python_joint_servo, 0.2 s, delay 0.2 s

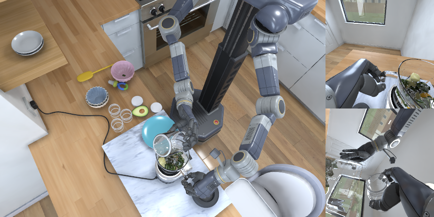R joints -31 76 -79 32 -78 -19 78, 624 372 452, 95 32 -1, -29 90 33, 68, tips 19 6 124, 21 88 125, 3 89 126, -13 88 122, -28 85 109. L joints 59 68 -51 47 79 -59 10, 649 490 317, 28 -54 -79, -89 -46 0, 10, tips 15 -30 125, 21 -56 126, 4 -53 124, -12 -49 122, -28 -51 109. Torso joints 831. Camera 821 534 1210, -27 -35 -90, -83 56 3
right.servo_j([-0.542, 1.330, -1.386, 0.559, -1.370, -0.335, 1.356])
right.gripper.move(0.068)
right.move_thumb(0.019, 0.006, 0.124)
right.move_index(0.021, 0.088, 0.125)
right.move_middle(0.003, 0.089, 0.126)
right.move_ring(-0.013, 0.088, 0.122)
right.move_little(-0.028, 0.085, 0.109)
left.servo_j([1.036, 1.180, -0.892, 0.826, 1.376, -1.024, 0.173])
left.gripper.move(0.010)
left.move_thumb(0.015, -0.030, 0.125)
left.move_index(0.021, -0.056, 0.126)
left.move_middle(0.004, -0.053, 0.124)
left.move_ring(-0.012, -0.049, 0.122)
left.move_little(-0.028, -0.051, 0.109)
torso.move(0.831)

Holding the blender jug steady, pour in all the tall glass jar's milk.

right.servo_j([-0.542, 1.330, -1.386, 0.560, -1.370, -0.336, 1.355])
right.gripper.move(0.053)
right.move_thumb(0.017, 0.041, 0.119)
right.move_index(0.021, 0.070, 0.124)
right.move_middle(0.005, 0.080, 0.124)
right.move_ring(-0.013, 0.084, 0.122)
left.servo_j([1.037, 1.178, -0.892, 0.827, 1.376, -1.023, 0.173])
left.gripper.move(0.000)
left.move_thumb(0.016, -0.043, 0.121)
left.move_index(0.020, -0.044, 0.122)
left.move_middle(0.004, -0.051, 0.124)
left.move_little(-0.027, -0.051, 0.109)
